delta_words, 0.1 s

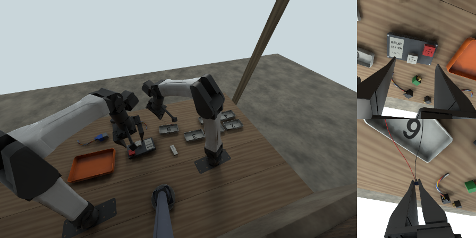R -113 570 486, -27 94 19, -51 2 -86, 9. L -213 506 277, 0 100 5, -92 2 -39, 75. Camera 1441, 0 77 64, 100 0 0

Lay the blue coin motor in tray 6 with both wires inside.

R right 3 down 9 near 9 ccw 5 close 4
